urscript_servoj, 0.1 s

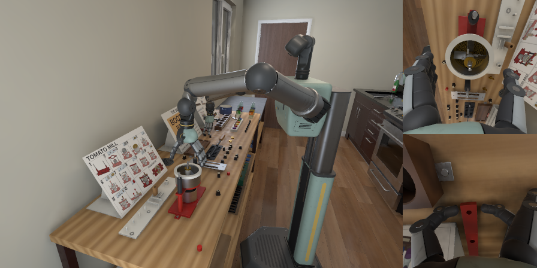R joints 82 52 -114 35 -66 22 3, 538 -644 0, 0 0 -100, 25 97 0, 38, tips 0 -29 129, 23 101 130, 0 27 130, -23 101 131. L joints 122 37 -130 85 -74 26 -61, 597 317 224, 0 2 -100, 97 -25 0, 126, tips 0 76 145, 23 -74 147, 0 -74 147, -23 -74 147. Torso joints 812. Base. Camera 469 1177 676, 7 -93 -36, -100 -8 1
servoj([1.4261, 0.9132, -1.9976, 0.6103, -1.1606, 0.3785, 0.0508]) # right
rq_move(178) # right
set_thumb([0.000, -0.029, 0.129]) # right
set_index([0.023, 0.101, 0.130]) # right
set_middle([0.000, 0.027, 0.130]) # right
set_ring([-0.023, 0.101, 0.131]) # right
servoj([2.1372, 0.6440, -2.2673, 1.4884, -1.2870, 0.4530, -1.0682]) # left
rq_move(0) # left
set_thumb([0.000, 0.076, 0.145]) # left
set_index([0.023, -0.074, 0.147]) # left
set_middle([0.000, -0.074, 0.147]) # left
set_ring([-0.023, -0.074, 0.147]) # left
set_torso([0.812])
set_base([0.000, 0.000, 0.0000])

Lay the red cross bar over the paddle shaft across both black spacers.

servoj([1.4264, 0.9160, -1.9954, 0.6152, -1.1590, 0.3750, 0.0524]) # right
set_index([0.023, 0.103, 0.129]) # right
set_ring([-0.023, 0.103, 0.129]) # right
servoj([2.1370, 0.6436, -2.2674, 1.4876, -1.2870, 0.4534, -1.0685]) # left
set_base([0.000, 0.000, -0.0002])
